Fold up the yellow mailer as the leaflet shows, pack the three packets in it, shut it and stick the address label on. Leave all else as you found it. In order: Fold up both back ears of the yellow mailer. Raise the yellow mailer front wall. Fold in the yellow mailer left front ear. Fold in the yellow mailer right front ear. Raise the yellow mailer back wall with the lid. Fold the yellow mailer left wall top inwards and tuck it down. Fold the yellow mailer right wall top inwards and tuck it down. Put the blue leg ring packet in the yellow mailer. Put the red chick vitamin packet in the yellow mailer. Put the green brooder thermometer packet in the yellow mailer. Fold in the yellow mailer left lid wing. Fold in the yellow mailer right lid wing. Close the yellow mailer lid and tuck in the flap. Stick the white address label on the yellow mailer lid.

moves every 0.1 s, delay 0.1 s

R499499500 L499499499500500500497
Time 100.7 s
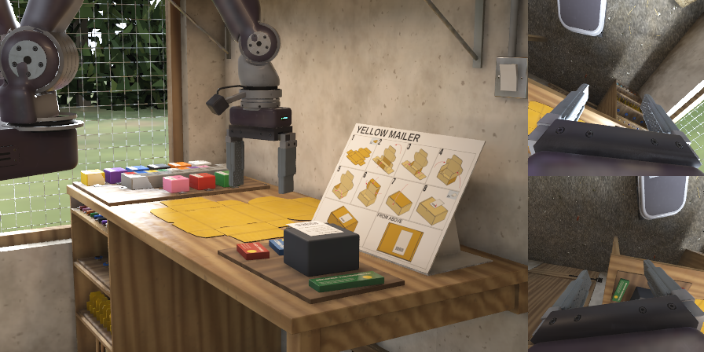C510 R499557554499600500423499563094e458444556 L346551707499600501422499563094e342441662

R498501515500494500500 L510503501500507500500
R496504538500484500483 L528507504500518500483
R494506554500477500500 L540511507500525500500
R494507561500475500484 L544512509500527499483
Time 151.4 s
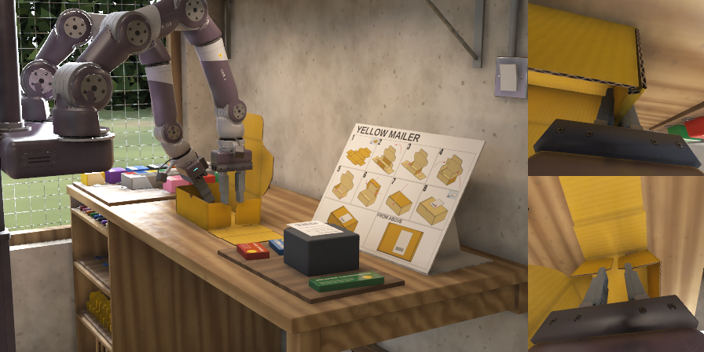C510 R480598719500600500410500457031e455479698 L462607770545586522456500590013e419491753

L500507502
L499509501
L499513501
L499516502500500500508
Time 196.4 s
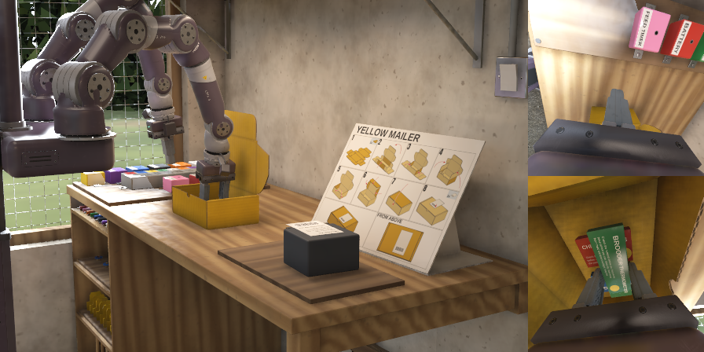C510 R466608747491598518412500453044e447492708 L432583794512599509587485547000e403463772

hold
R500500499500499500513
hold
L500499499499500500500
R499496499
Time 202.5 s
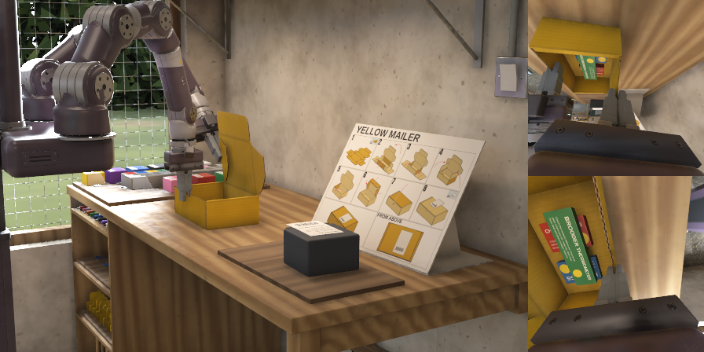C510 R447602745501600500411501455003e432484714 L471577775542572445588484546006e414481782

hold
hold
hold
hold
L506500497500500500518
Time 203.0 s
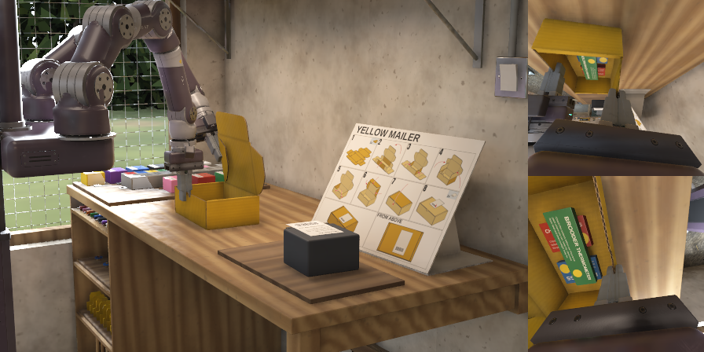C510 R447602745501600500411501455003e432484714 L471577775540573444588485544004e414482782

R498499501500497501528 L508500496499501501540
L507499497500501501500
R499498499 L503497503501500499518
R499489498 L496495508505499497500
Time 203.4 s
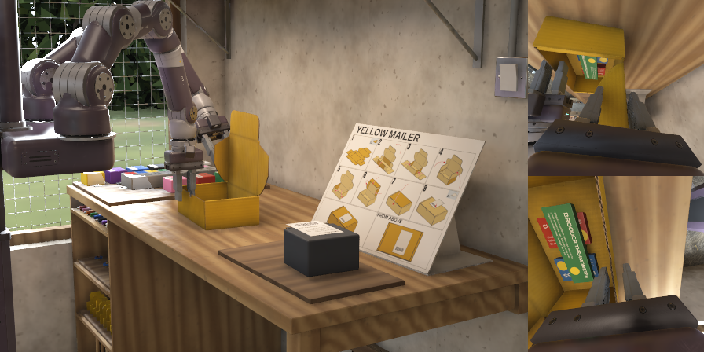C510 R447602746500600501411500455027e432484714 L473577774538572443589487543044e415483781

R499481498 L490494512508499495496
R504479494501499500500 L487494518510498497500
R511483487502499500494 L487496522509498501500
R524486476504500501500 L488498521509498504500
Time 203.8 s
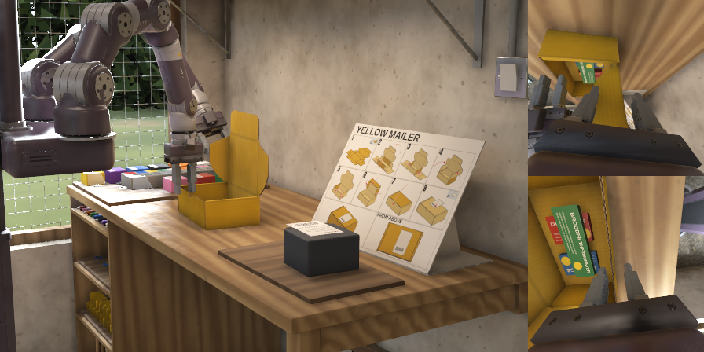C510 R447597746500600501412500453031e431479712 L471576779542575449588480543058e412479782

R536487466506500501490 L487501515510498506500
R545485459507500502500 L484502505515497510500
R547484455506500501492 L481504497519496513500
R545483453504501495500 L478504492522496514500
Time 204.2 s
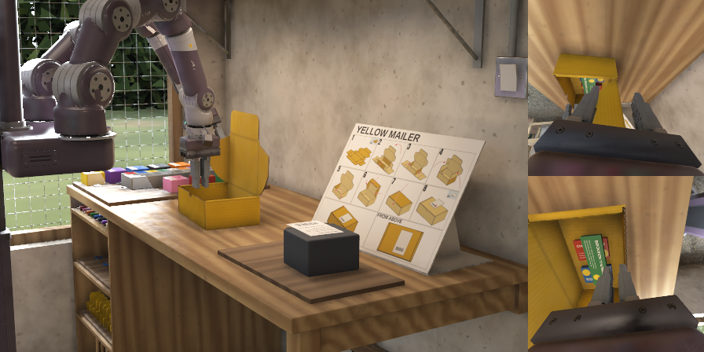C510 R461591733498600509412502452015e439473700 L465576787537586464588480543058e409474780

R542484452501501489495 L475505490521496514497
R541485456500502488500 L469507485516498511500
R542488464500502490500 L464510480510499509500
R545490475502501495500 L466512475508499507500
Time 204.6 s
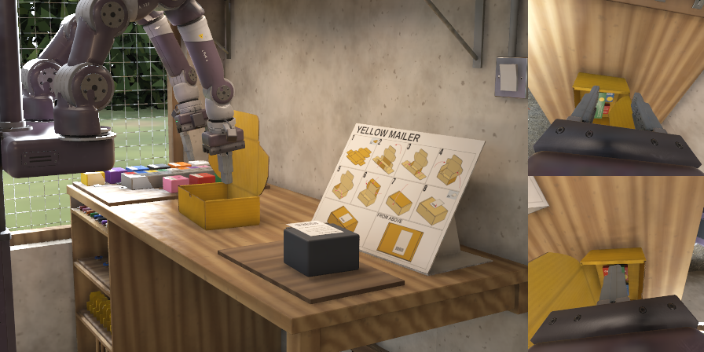C510 R479584714508599514412513454000e444468685 L455578783522597491589484542058e408466769

R549491484504500499500 L473512471509499506488
R547491495506499501500 L484511468507499503500
R542492504508499502500 L494509465504499502493
R533492514511499504500 L503509460
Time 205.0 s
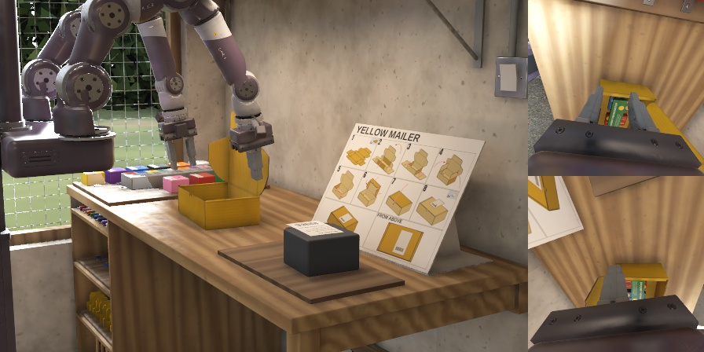C510 R498580707511598519413518455000e452470678 L444584771515599503590485542045e410464760

R527491522515498505500 L510510455498500502494
R520492526519497507500 L513511451494500503500
R513494526521497509500 L516511449492500504500
R502497522517497507500 L517511449495500506500
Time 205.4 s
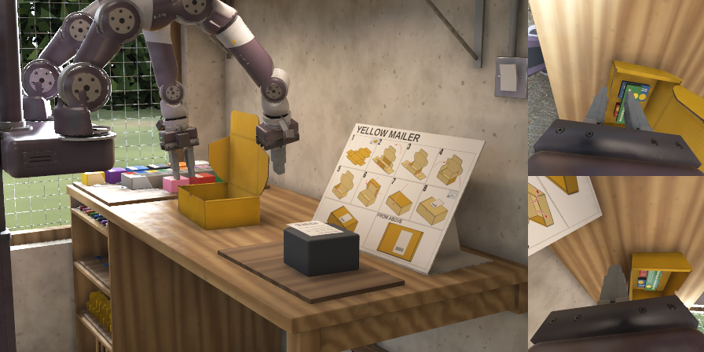C510 R510578714504594535412520456000e460477676 L447587756513599502590487542032e416467749

R493500516509498504500 L516511453499499507500
R491501509504500501500 L511510465502499506500
L506511478503499504500
L503515490
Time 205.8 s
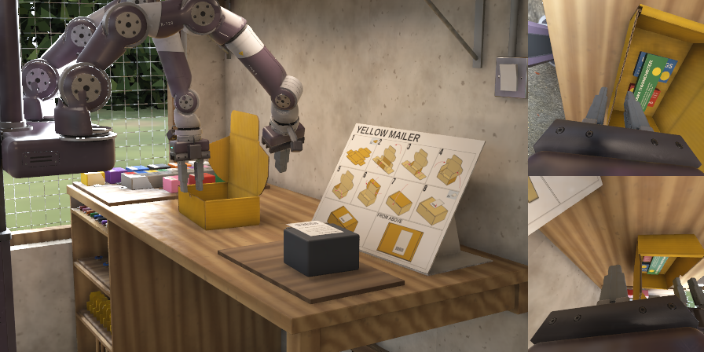C510 R511577722494585552412521457000e463482675 L453593736504600499590497543032e422473736

L501518498500500501500
L500515501
L499510501500500500468
hold
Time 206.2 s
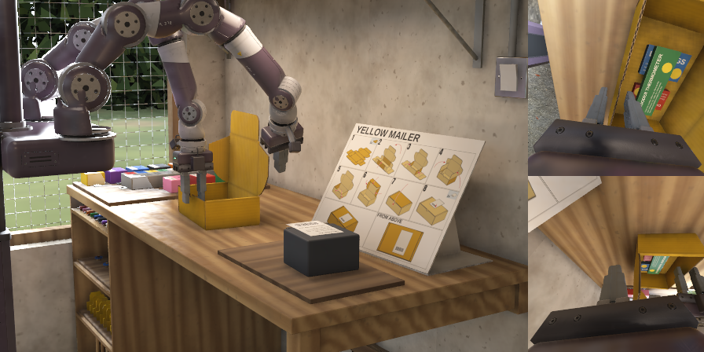C510 R510577722495585553412521458000e463482675 L455600733500600501590499543032e426480734

hold
L498500500
hold
hold
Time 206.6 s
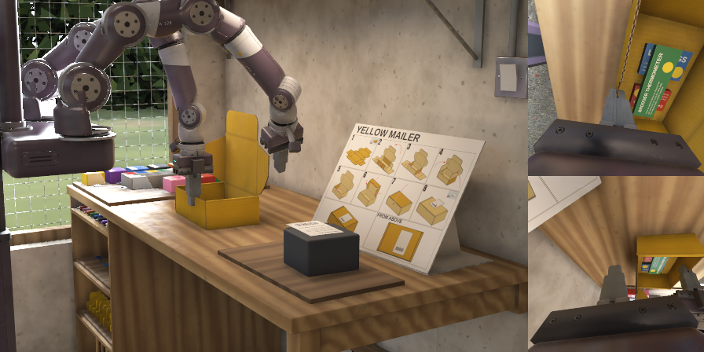C510 R510577722495584553412521458000e463482675 L455601732501600501590499543002e427481734

hold
hold
R498499502 L499500502
hold
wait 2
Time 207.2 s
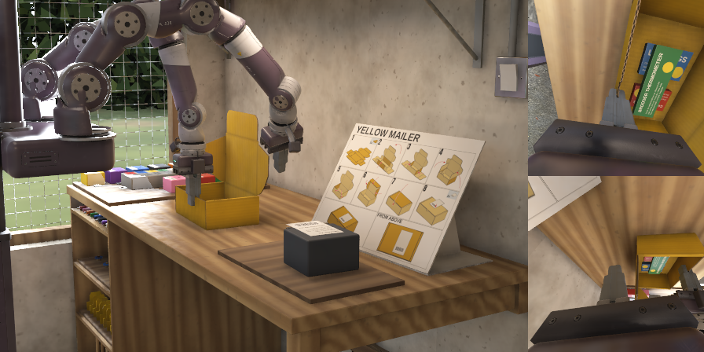C510 R510577722495584553412521458000e463482676 L455601733501600501590499543002e427481734

R489499497500497500500
R480500493500495500510
R478500492500496500508
R480499493500498500523
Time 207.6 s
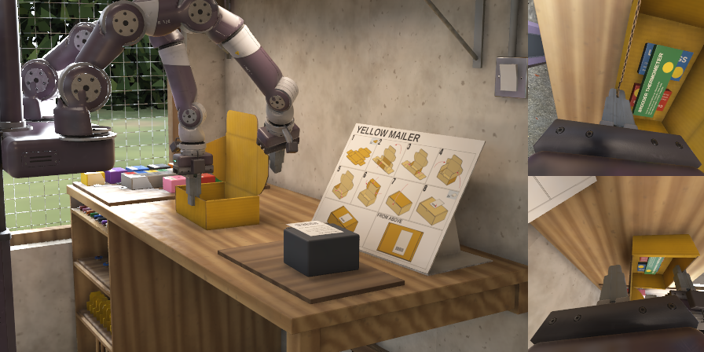C510 R506578721493584553413521455000e462481675 L455601733501600501590499543002e427480734

R484499497501499501500
R487500500501500501540 L499501501
R491499504502500502500
R491499507503499502521
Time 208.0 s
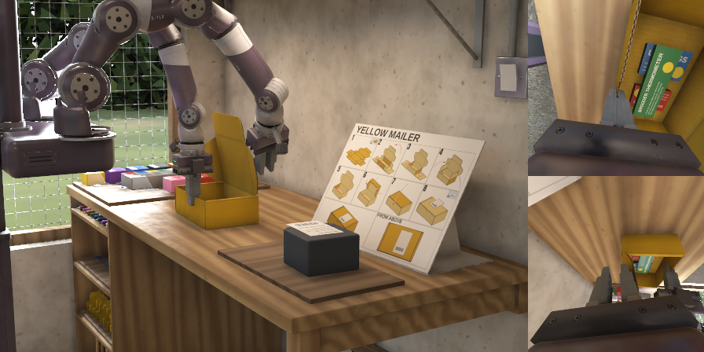C510 R500577719492584554414521454019e459478674 L455601733501600501590499543002e427481734

R491498511504499502500
R491498515504499503506
R490497520505498503500
R489497523506498503500
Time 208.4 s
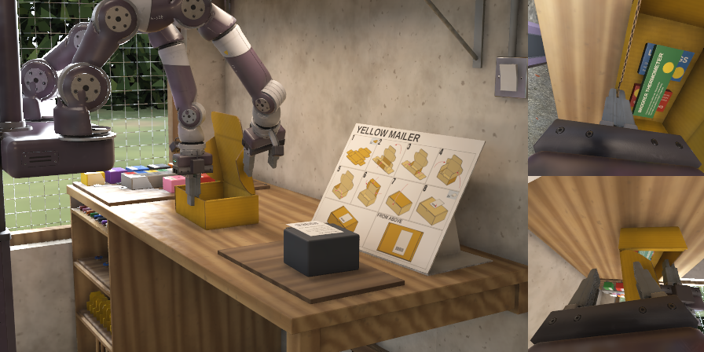C510 R497577723489581558414521454061e459479675 L455601733501600501590499543002e427481734

R489499523506499504500 L499501500500500499500
R488501522506499506484
R491503519504498507500 L499501500
R494503516502497508476
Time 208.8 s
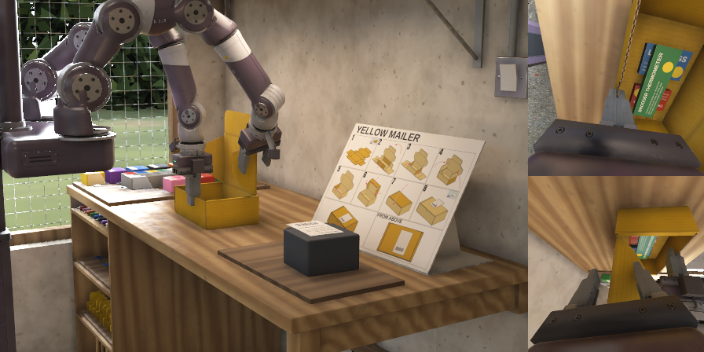C510 R493577732483575563414519453052e460482678 L455601733501600501590499544002e427480734

R495503510500496506500
R494503506499495503483
R494501503500494499500
R494500502501494496500
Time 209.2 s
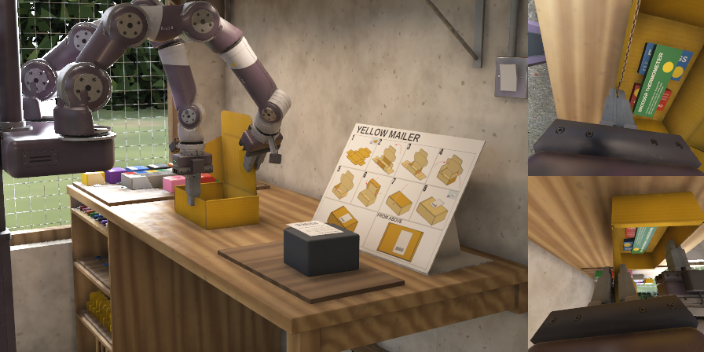C510 R491579737472573563415512448012e463486681 L455601733501600501590499544002e427480734

R496500502501496497497
hold
hold
R499499501500500499495
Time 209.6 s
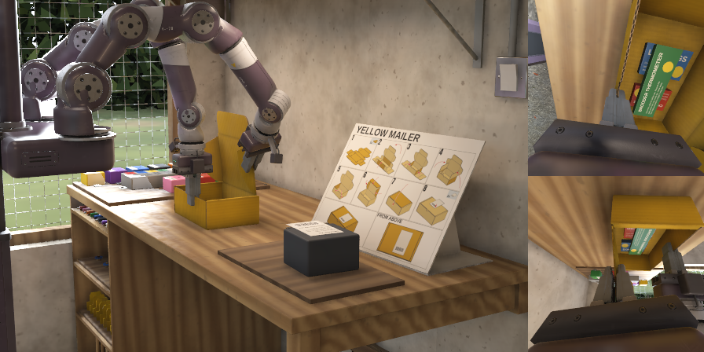C510 R490579737471573562419515444010e462486682 L455601733501600501589499545002e427480734

R499499501500500499495
R499499500500499499495
R499499500
hold
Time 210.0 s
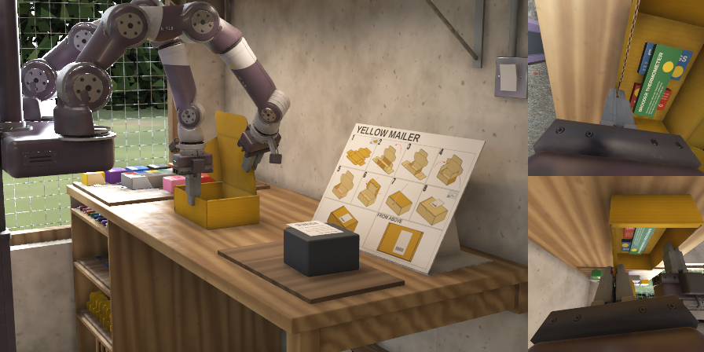C510 R490579737471573562418514445009e462486682 L455601733501600501589498545002e427480734

hold
R499499500500498498500 L499499500500500500500
hold
hold
hold
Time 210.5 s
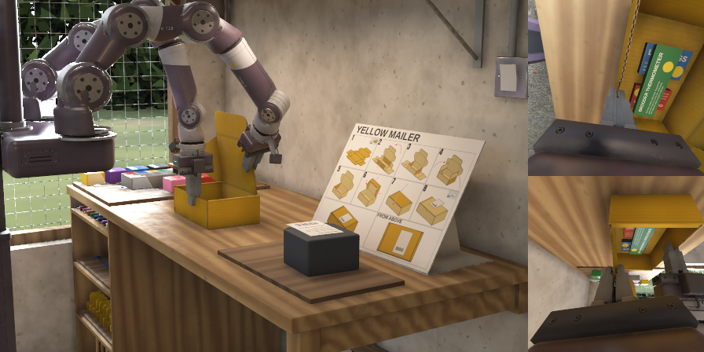C510 R490579737472573562418515445009e462486682 L455601733501600501589498546002e427480734

L498499500500501500528
R499499500
hold
hold
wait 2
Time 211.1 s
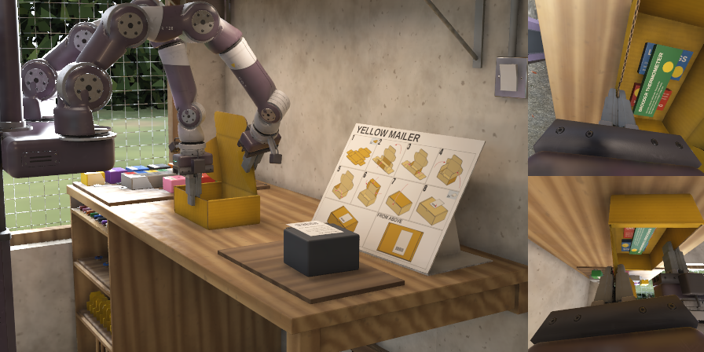C510 R490579737472573562418515445009e462486682 L455601733502600501589498546004e427480734

hold
L500483499500502500500
L502462497501502499497
L504446495502501496500
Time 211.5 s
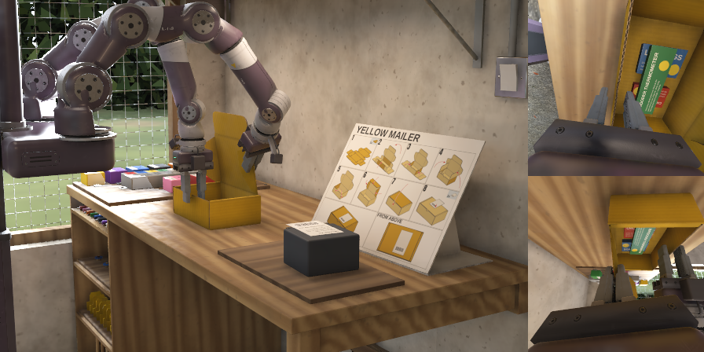C510 R490579737471573562419515444008e462486682 L455596733502600501590498544030e426479734

L507440493503500494500
R497499499501500497500 L510438494503499493488
R496500498502500494500 L512438497503499493479
R495501498503499493500 L513439501502499493500
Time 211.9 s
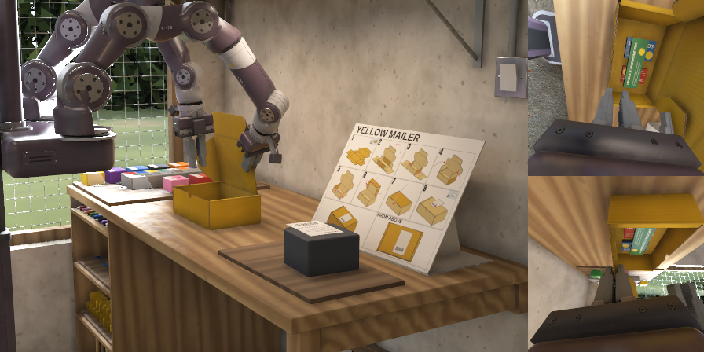C510 R489579737473573563419518444008e462486682 L459572730511599505589488544003e413462733

R494501498503499492500 L516439504502499492495
R493501498504499492500 L519445507501499491500
R494501497504500492500 L522453508501500489500
R494501498503500492500 L524464510501500490500
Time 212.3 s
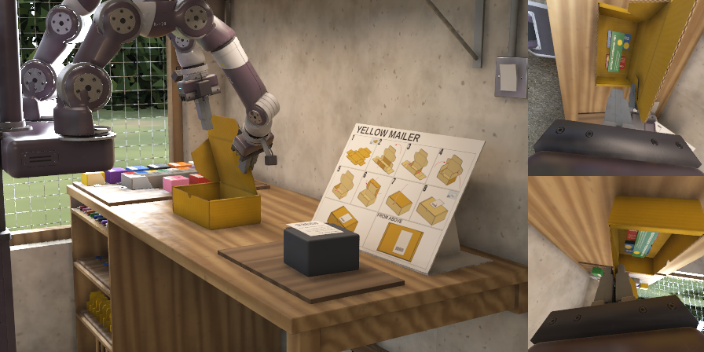C510 R488579736481572567422530445008e459484680 L466549732523597507586476545000e400452734

R494502498503500492500 L524475511502500493500
R496502498502499494500 L524488512
R498501499 L524497511501499501500
L521507509501499505500
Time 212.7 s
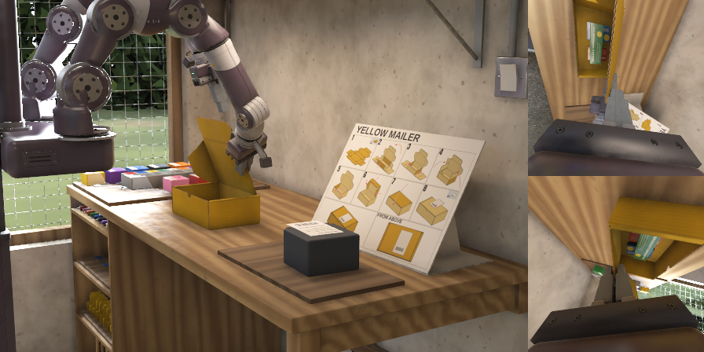C510 R486580735487570570425539447008e456483679 L476540737530595509584469545000e398451736

L517514507501500507500
L509517505501500506500
R499500500500500499500 L502518501500500505500
L498514499500500503500
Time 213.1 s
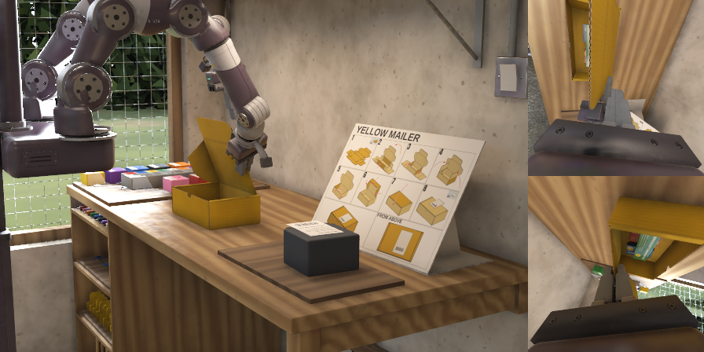C510 R486580735487570570425539447008e456483679 L483546739521597510586477545000e409458736

hold
hold
L498499500
hold
